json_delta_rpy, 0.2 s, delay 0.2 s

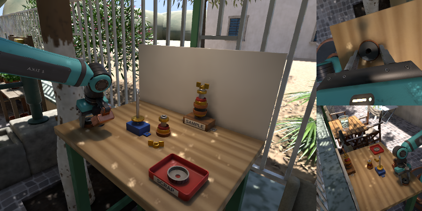R 434 248 20, -15 39 -91, 94 35 0, 57. Camera 369 -516 366, 42 84 -35, 90 -45 2

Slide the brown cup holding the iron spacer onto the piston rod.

{"arm": {"position": {"x": 18.3, "y": -13.9, "z": 41.9}, "grip": 0.42}}
